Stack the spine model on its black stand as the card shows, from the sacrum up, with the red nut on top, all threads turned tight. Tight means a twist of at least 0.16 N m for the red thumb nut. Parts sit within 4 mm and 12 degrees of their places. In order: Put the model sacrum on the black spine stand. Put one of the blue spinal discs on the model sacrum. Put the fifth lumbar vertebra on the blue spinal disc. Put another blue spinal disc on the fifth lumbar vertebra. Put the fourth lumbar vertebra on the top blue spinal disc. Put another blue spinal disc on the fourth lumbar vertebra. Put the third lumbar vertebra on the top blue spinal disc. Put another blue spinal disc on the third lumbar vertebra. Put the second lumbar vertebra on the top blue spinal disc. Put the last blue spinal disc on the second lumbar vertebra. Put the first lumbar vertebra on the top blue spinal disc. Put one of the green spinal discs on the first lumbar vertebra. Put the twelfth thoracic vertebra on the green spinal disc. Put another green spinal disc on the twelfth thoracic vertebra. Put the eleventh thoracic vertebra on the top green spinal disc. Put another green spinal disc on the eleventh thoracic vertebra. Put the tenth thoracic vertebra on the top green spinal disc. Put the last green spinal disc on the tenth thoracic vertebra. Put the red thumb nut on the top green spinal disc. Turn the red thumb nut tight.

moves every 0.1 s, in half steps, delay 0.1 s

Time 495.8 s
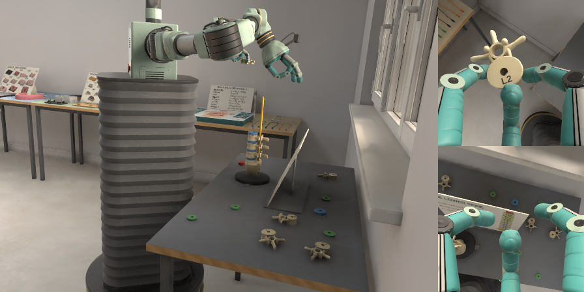C515 R565525561557581488453520414047t500469637i537521647m518489595e506496505 L531516744558575532568476431035t500524637i525479648m518511595e451500771

B498476548
B498480541
B499483533
B498487524
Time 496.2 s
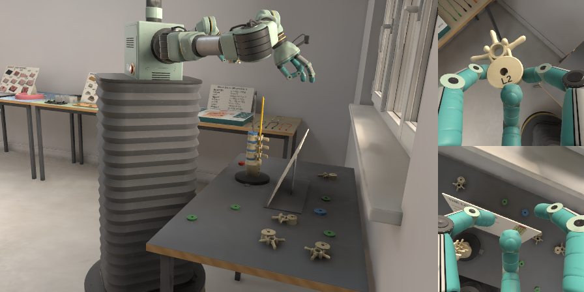C515 R575525571559581496466520408047t500469637i537521647m518489595e525496508 L516516747553575540577476441035t500524637i525479648m518511595e433500763

B499492516
hold
hold
hold
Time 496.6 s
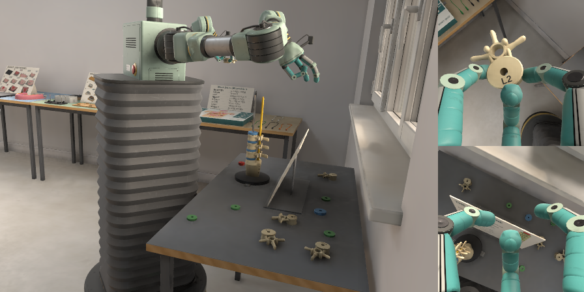C515 R579525574559581499470520407047t500469637i537521647m518489595e531496509 L511516748551575543580476445035t500524637i525479648m518511595e427500759

hold
hold
hold
L508504482500502500500
